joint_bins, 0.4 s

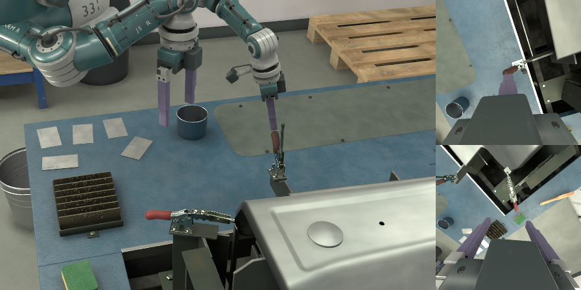R joints 86 16 -62 75 78 -115 56, 392 -89 1241, 0 0 -100, 0 -100 0, 80. L joints 63 36 -79 61 63 -69 58, 450 279 1006, 18 11 -98, 50 -87 -1, 0. Torso joints 763. Camera 904 -950 1909, -35 72 -60, 88 47 5

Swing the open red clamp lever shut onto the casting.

128 128 128 128 128 128 128 255 124 127 129 121 128 136 123 0 128
